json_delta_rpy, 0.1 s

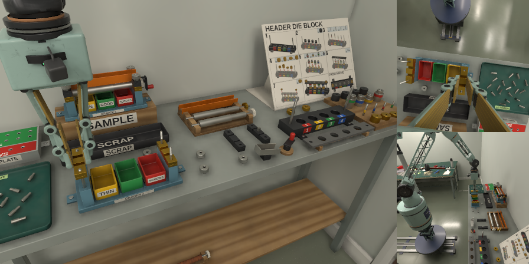R 731 254 122, -1 0 -100, 0 100 0, 21. Base. Camera 235 219 472, 75 -36 -56, -42 -91 3

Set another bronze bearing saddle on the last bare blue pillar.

{"arm": {"position": {"x": 0.5, "y": -0.3, "z": -2.5}, "grip": 0.07}}
